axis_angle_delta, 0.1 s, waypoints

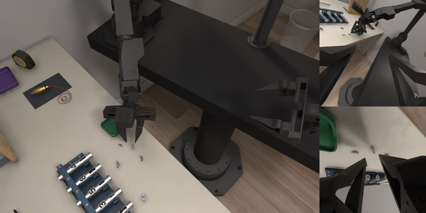R 448 -141 40, 43 27 -86, -54 84 -1, 26. L 252 128 220, 20 -93 -32, -90 -30 31, 66. Camera 684 141 726, -46 -34 -82, -58 81 0

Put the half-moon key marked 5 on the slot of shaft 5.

right position: 0.0 0.0 -0.2; rotation: -0.43 0.83 -0.36 0.3
left position: 0.0 0.0 0.0; rotation: 0.47 0.88 0.02 0.1
